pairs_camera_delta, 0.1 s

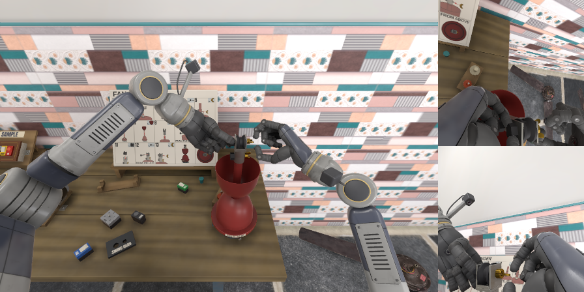R 87 -8 507, -87 9 49, -2 -99 14, 6, tips 17 32 106, 18 63 108, 6 43 74, -10 40 66, -21 39 59. L 39 -1 499, 84 53 -9, -1 -15 -99, 5, tips 17 -32 106, 18 -60 108, 6 -45 62, -10 -43 56, -22 -42 51. Base. Head 0 36. Camera 1380, 0 -81 -59

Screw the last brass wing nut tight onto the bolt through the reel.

R: position x=-1 y=+0 z=+0 grip=-3 thumb thumb_x=+0 thumb_y=+3 thumb_z=+1 index index_x=+0 index_y=-4 index_z=+0 middle middle_x=+0 middle_y=+0 middle_z=-1 ring ring_x=+0 ring_y=+0 ring_z=+0 little little_x=+0 little_y=+0 little_z=+0 | L: position x=+0 y=+0 z=+0 grip=-5 thumb thumb_x=+1 thumb_y=-14 thumb_z=-7 index index_x=+3 index_y=+15 index_z=-9 middle middle_x=+0 middle_y=+0 middle_z=+0 ring ring_x=+0 ring_y=+1 ring_z=+0 little little_x=+0 little_y=+0 little_z=+0 | base forward=+0 left=+0 turn_left=+0.0
